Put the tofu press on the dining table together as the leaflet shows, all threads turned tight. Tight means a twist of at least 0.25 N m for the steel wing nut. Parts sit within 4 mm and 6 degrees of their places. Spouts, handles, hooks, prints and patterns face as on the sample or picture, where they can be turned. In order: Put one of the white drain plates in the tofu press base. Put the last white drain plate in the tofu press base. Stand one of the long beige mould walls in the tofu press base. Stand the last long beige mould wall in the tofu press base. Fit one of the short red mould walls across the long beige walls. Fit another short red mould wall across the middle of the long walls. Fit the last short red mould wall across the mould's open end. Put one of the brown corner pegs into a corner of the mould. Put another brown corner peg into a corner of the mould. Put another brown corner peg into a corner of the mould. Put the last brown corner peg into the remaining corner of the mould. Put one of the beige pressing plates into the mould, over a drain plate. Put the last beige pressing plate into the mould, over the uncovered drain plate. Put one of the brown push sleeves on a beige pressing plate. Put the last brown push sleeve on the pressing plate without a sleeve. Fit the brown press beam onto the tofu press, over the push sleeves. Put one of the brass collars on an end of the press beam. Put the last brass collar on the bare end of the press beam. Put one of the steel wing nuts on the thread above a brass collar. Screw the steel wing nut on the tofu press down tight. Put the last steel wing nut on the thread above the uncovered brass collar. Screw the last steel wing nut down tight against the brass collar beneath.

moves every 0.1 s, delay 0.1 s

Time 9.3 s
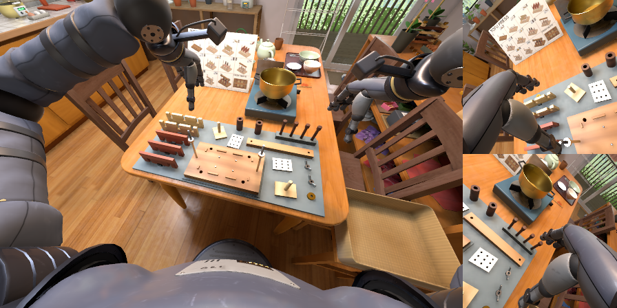C555 R571571324500600500507500600096t515488623i521606624m504606625r487607622l472604602e632560266 L475567348500600500493500400096t515512623i521394624m504394625r487393622l472396602e398546305

hold
R500498500 L500498500
R500493500e500493500 L500493500e500493500
R500486500e500486499 L500486500e500486500
R500480499e500479499 L500480499e500480500
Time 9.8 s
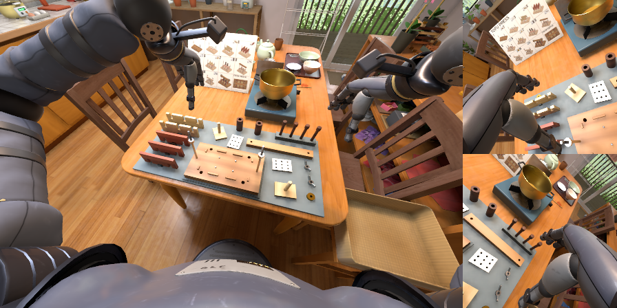C555 R570571324500600500507500600096t515488623i521606624m504606625r487607622l472604602e632561266 L475566348500600500493500400096t515512623i521394624m504394625r487393622l472396602e399546305

R500476499e500477501 L500476499e500477500
R500475500e499478502 L500475500e501477500
R500476500e499479502 L500476500e501478500
R500480500e500481501 L500480500e500481500
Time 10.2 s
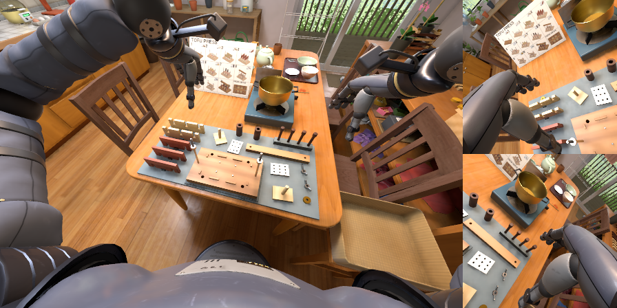C555 R571569324500600500507500600096t515488623i521606624m504606625r487607622l472604602e632561266 L475565348500600500493500400096t515512623i521394624m504394625r487393622l472396602e399546306

R500484500e500484500 L500484500e500484500
R500485500e500485500 L500485500e500485500
R500486500e500486500 L500486500e499485500
R500484500e500483500 L500484500e500484501
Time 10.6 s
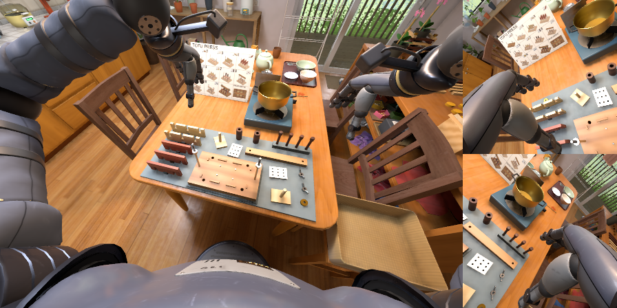C555 R571569324500600500507500600096t515488623i521606624m504606625r487607622l472604602e632560267 L475564348500600500493500400096t515512623i521394624m504394625r487393622l472396602e399545305

R499481500e500480499 L500481500e500481500
R500479499e500478500 L500478499e500478500
R500480499e500480500 L499480499e500480500
R500481500e500480499 L499481500e499481500
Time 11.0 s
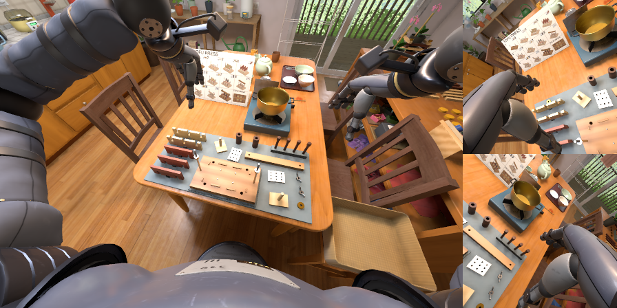C555 R571569324500600500507500600096t515488623i521606624m504606625r487607622l472604602e632561266 L475565348500600500493500400096t515512623i521394624m504394625r487393622l472396602e399546306

R500483500e501480498 L500483501e499480500
R500489500e501485497 L500489500e499485499
R500495500 L500496499
L500499500
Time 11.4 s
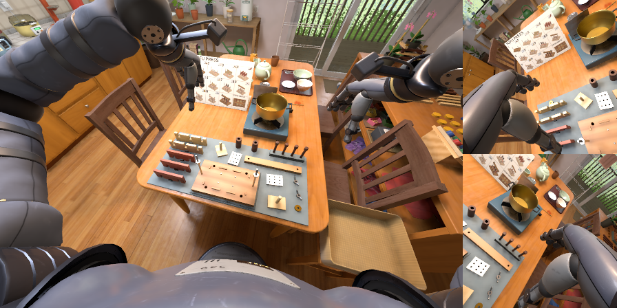C555 R571571324500600500507500600096t515488623i521606624m504606625r487607622l472604602e632561266 L475567348500600500493500400096t515512623i521394624m504394625r487393622l472396602e398546305

hold
hold
hold
hold
Lr500502500
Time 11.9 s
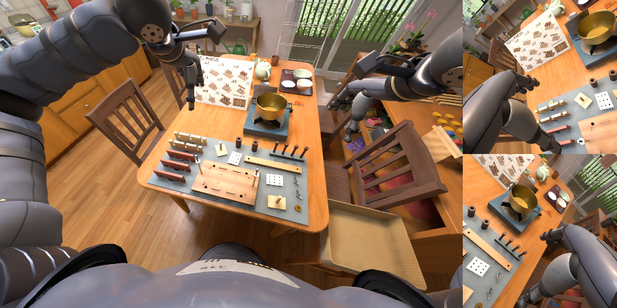C555 R570571324500600500507500600096t515488623i521606624m504606625r487607622l472604602e632560266 L475567348500600500493500400096t515512623i521394624m504394625r487393622l472396602e398545305

R500500500 Li501500500m501500500r500520501l501508504
Li502500500r501552487l503537506
Li502500500m502500500r502563457l507561486
Lr502543447l506555457
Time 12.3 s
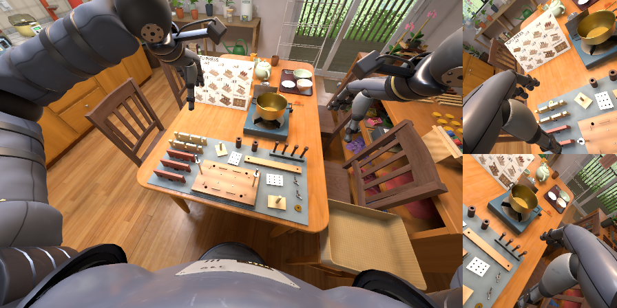C555 R570571324500600500507500600096t515488623i521606624m504606625r487607622l472604602e632560266 L475567348500600500493500400096t515512623i522395624m505394625r488417622l473408608e398545305

Lr502515460l505527453
Li501500500r501501486
Lr500500498l500499491
Lr500500498
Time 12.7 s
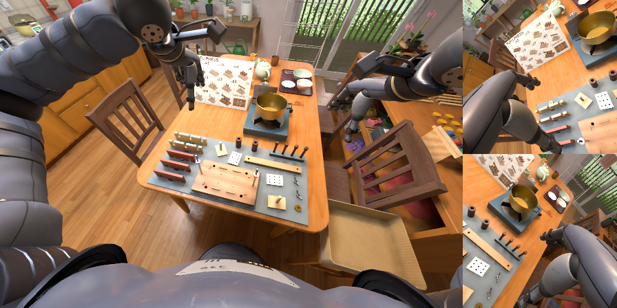C555 R571571324500600500507500600096t515488623i521606624m504606625r487607622l472604602e632560266 L475567348500600500493500400096t515512623i523394624m506394625r490460569l479461563e398545305

Rr500499500 Lr500499497l500500499
Ri501500500m501500500r500480501l501492504 Lr500500498l500500499
Ri502500500m502500500r501448487l503463506 Lr500500498
Rr502437457l507439486
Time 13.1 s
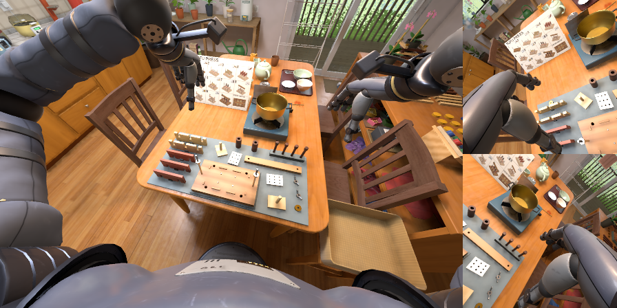C555 R571571324500600500507500600096t515488623i522605624m504606625r487595623l472600605e632560266 L475567348500600500493500400096t515512623i524395624m506394625r490460567l479461560e398545305

Ri502500500r502457447l507445457
Rr502485460l504473453
Rr501498486l501496471
Rr500500498l500501493
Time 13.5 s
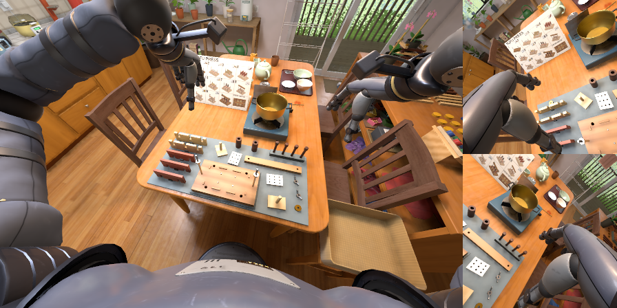C555 R571571324500600500507500600096t515488623i524605624m506606625r490540570l479538565e632560266 L475567348500600500493500400096t515512623i524395624m506394625r490460566l479461560e398545305

R499500500t500504501i500493501m500496500r500500497l500500497
R494501503500497500500t500512501i500486501m500488500l500500498
R488504507500493500500t500511501m500488500
R479516512500488500500t500506500i500496500m500490500
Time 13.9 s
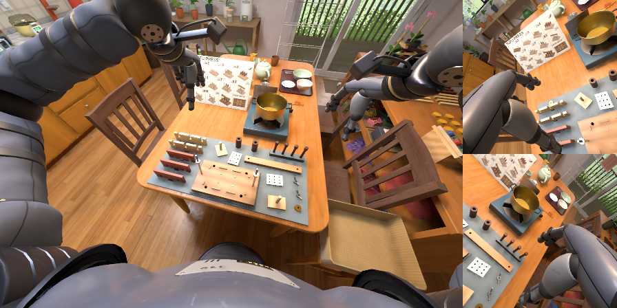C555 R569571325500600500504500600086t515495624i524595626m506599625r490540567l479539560e631560267 L475567348500600500493500400096t515512623i524395624m506394625r490460566l479461560e398545305

R472529516500485500500t500505500i500499500
R470537518500483500500t500507501i500496500r500500499l500500499
R470540518500483500500t500503500i500498500l501500500
R470541517501483500500t500507500i500498500m500496500l500500499
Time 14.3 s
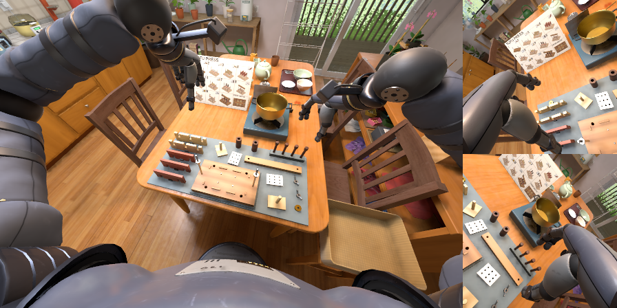C555 R557584332501600499481501598073t515503625i524590625m506592625r490540566l479539559e628567272 L475567348500600500493500400096t515512623i524395624m506394625r490460566l479461560e399545305

R470541517501483501500t500498500i500502500m501499500l500500501
R470541517501483501500i500501500
R470542517501484500500
R471542517500484500500m500501500
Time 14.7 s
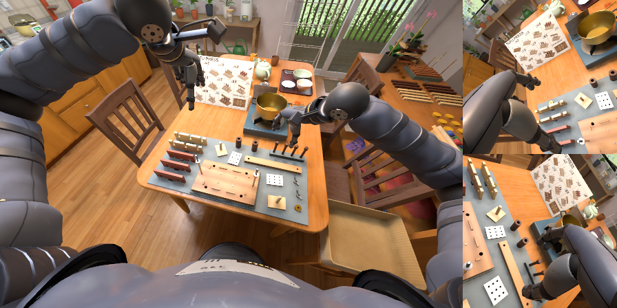C555 R543603339500600500456500590073t515503625i524591626m507591625r490540566l478539560e621577278 L475567348500600500493500400096t515512623i524395624m506394625r490460566l479461560e398545305

R471542517500484500500
R471543517501484500500e480517512
R471543517501484501500
R472543517501484501500
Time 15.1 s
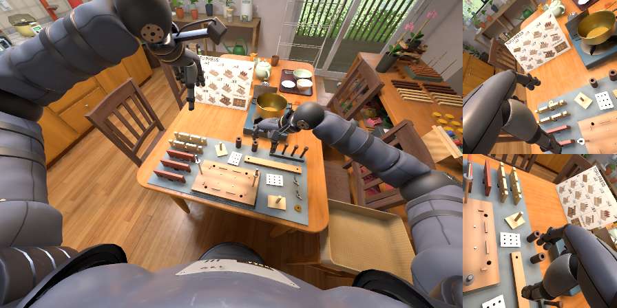C555 R530622346501600500436501576074t515502625i524591626m507591625r490540566l478539560e613586283 L475567348500600500493500400096t515512623i524395624m506394625r490460566l479461560e398545305

R472543517501484500500
R472543517500484500500
R473543517500485500500
R473543516501485501500
